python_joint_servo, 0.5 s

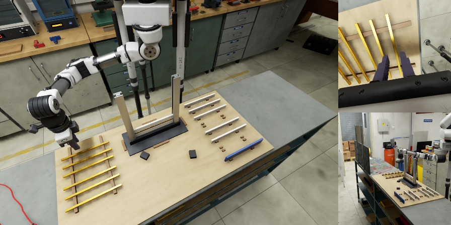R joints 77 77 -74 99 80 -107 78, 690 -259 98, 0 0 -100, -86 -51 0, 26. Torso joints 670. Base. Camera 1017 158 695, -65 -6 -75, -7 100 -2
arm.servo_j([1.348, 1.348, -1.294, 1.734, 1.388, -1.870, 1.363])
arm.gripper.move(0.026)
torso.move(0.670)
base.move(0.000, 0.000, 0.000)

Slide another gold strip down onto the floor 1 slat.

arm.servo_j([1.367, 1.265, -1.365, 1.736, 1.297, -1.811, 1.340])
